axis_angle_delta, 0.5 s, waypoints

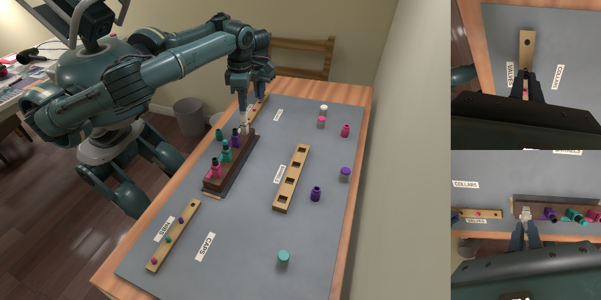R 460 103 160, 0 -1 -100, 28 -96 1, 10. L 432 318 69, 0 0 -100, 98 -18 0, 10. Base. Camera 752 -512 604, -39 63 -67, 89 43 -11

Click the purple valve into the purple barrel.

right position: 0.0 0.0 0.7; rotation: -1.00 0.04 0.00 0.1; gripper: 0.0
left position: 0.0 0.0 1.9; rotation: 0.53 0.05 0.85 0.1; gripper: 0.0
base: 0.0 0.0 0.0
